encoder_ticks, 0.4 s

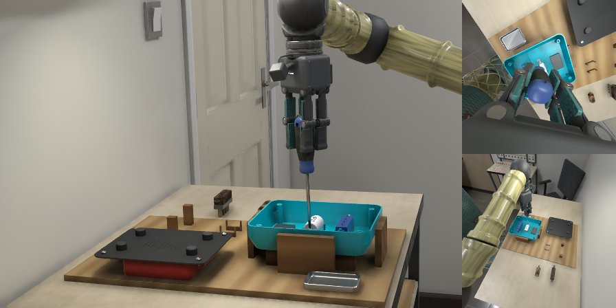R joints 108 24 97 107 -69 -98 -139, 601 71 1089, 0 1 -100, 70 -71 -1, 31. Torso joints 528. Base. Camera 394 1362 1339, 25 -95 -20, -97 -25 -4
3280,2320,3157,3267,1261,928,471,31,528,0,0,2048

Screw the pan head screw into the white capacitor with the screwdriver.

3288,2322,3139,3272,1260,943,594,0,528,0,0,2048
